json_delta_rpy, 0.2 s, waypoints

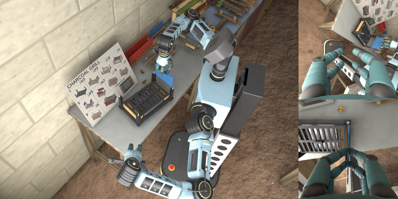R 328 -131 999, -7 4 -100, -48 -88 0, 0, tips 19 -6 130, 19 6 130, -19 5 131, -19 -7 130. L 302 433 1100, 13 -63 -77, 14 -75 64, 20, tips 19 18 131, 19 -18 131, -19 -18 131, -19 18 131. Base. Camera 142 840 2157, 15 -54 -83, -95 -31 3

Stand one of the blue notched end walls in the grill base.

{"right": {"position": {"x": 0.6, "y": -1.9, "z": -6.0}, "rotation": {"roll": 0.0, "pitch": 0.0, "yaw": -0.1}, "thumb": {"thumb_x": -0.1, "thumb_y": 27.7, "thumb_z": -18.8}, "index": {"index_x": 0.0, "index_y": -39.7, "index_z": -34.6}, "middle": {"middle_x": 0.0, "middle_y": -40.0, "middle_z": -34.0}, "ring": {"ring_x": 0.0, "ring_y": 38.7, "ring_z": -33.2}}, "left": {"position": {"x": -0.2, "y": -0.7, "z": 0.0}, "rotation": {"roll": 0.2, "pitch": 0.3, "yaw": 0.1}, "index": {"index_x": 0.0, "index_y": -0.1, "index_z": -0.3}, "middle": {"middle_x": 0.0, "middle_y": -0.3, "middle_z": 0.1}, "ring": {"ring_x": 0.0, "ring_y": 0.3, "ring_z": 0.1}}, "base": {"forward": 0.1, "left": 0.1, "turn_left": 0.0}}
